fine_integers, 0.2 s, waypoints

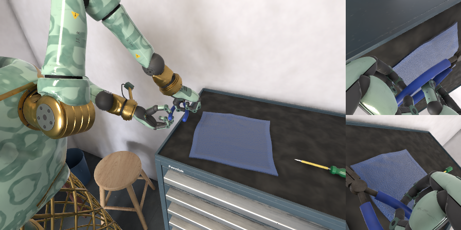R 360 -316 1059, 13 14 -98, 41 -91 -7, 1, tips 15 28 90, 16 46 91, 5 37 53. L 315 -290 1070, 38 -90 21, -2 22 98, 4, tips 14 -26 91, 15 -47 93, 5 -36 62. Camera -97 -507 1416, 71 38 -59, 44 -90 -4
35986,-31649,105877,-29602,-6280,-2314,85,1507,2849,8973,1564,4638,9133,523,3749,5332,31524,-29013,107036,13305,3168,2852,369,1443,-2557,9088,1546,-4750,9251,484,-3623,6181

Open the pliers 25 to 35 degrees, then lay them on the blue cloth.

35958,-31654,105903,-29598,-6278,-2310,19,1845,4844,7663,1991,2796,7722,524,3757,5332,31538,-29028,107028,13315,3167,2855,23,1543,-3257,8688,1646,-4050,8751,484,-3623,5881
